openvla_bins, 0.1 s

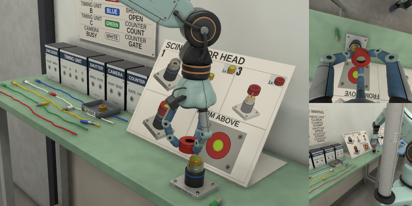R 79 86 846, -4 95 32, -44 -31 84, 40, tips 0 -27 146, 25 15 146, -24 15 146. Base. Camera 460, 4 -94 -33

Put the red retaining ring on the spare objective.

130 131 127 128 127 128 46 128 128 128 128 128 128 128 128 128 128 128 128
